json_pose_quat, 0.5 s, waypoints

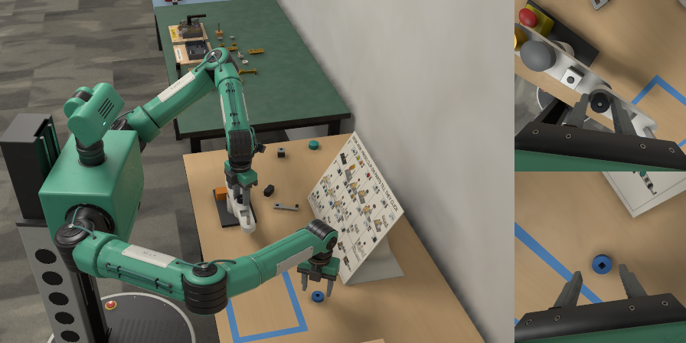R 705 -180 42, 0 1 -100, 96 -27 0, 60. L 471 80 160, 0 2 -100, 65 -76 -2, 38. Base. Camera 607 -1343 1325, -5 80 -60, 100 5 -1
{"right": {"position": [0.705, -0.180, 0.042], "rotation": [0.001, -0.797, -0.604, -0.003], "gripper": 0.060}, "left": {"position": [0.471, 0.080, 0.160], "rotation": [0.009, -0.938, -0.345, -0.001], "gripper": 0.038}, "base": [0.000, 0.000, 0.000]}

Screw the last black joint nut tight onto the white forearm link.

{"right": {"rotation": [0.001, -0.798, -0.603, -0.004]}, "left": {"position": [0.471, 0.080, 0.161], "rotation": [0.008, -0.777, -0.629, -0.003]}}
